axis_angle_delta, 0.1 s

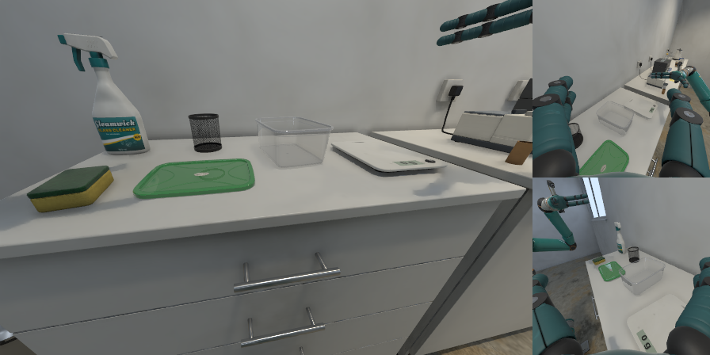R 466 -370 267, 41 91 -7, 90 -42 -11, 126, tips 0 -102 126, 12 102 129, -12 102 129. L 458 57 414, 59 -80 -7, -81 -59 -4, 126, tips 0 75 145, 12 -74 147, -12 -74 147. Camera 191 -15 158, 89 -15 -44, -17 -99 0

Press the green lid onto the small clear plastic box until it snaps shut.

right position: 0.0 0.3 -0.1; rotation: -0.67 0.11 0.73 0.4; thumb: 0.0 0.5 0.4; index: 0.0 -0.6 0.3; middle: 0.0 -0.6 0.3
left position: 0.0 0.0 0.0
